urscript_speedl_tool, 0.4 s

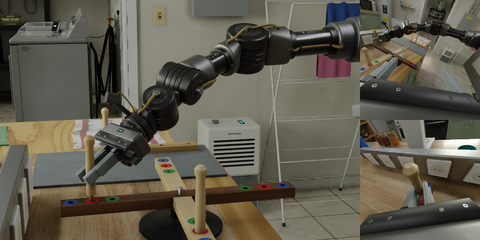R -177 354 989, -65 51 -56, -65 0 76, 15. L 333 190 870, -52 24 82, 84 -4 54, 110. Camera 1389, 0 24 97, 100 0 0

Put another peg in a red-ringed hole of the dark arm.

speedl(in_tool([-0.019, 0.000, 0.011, 0.00, 0.00, 0.00]), a=5) # right
rq_move(254) # right
speedl(in_tool([0.000, 0.000, 0.000, 0.00, 0.00, 0.00]), a=5) # left
rq_move(0) # left
